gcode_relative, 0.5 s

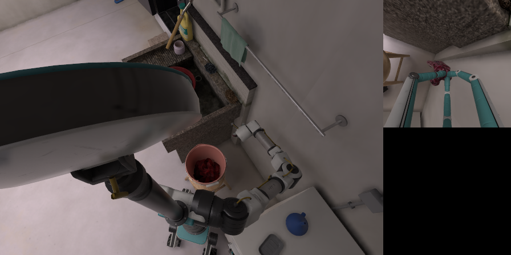R 656 -190 722, 48 3 -88, 49 -84 24, 1, tips 0 -9 199, 3 2 200, -7 5 199. Base. Camera -53 -150 2230, 39 19 -90, 27 -96 -9

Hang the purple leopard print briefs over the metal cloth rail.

G91 G1 X-12.5 Y0.7 Z118.9 A0.7 B-6.4 C-0.4 S73.7
